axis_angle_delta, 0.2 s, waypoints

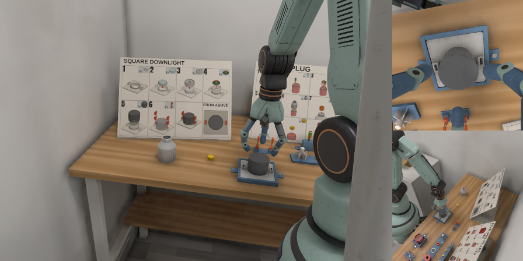R 214 -174 98, 0 0 -100, 98 -18 0, 69, tips 0 -42 146, 37 21 146, -36 21 146. Base. Camera -69 547 497, 53 -73 -43, -79 -61 5

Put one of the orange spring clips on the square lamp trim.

position: 0.0 -0.1 0.6; gripper: 5.9; thumb: 0.0 0.8 0.0; index: -0.7 -0.4 0.0; middle: 0.7 -0.4 0.0
base: 0.0 0.0 0.0
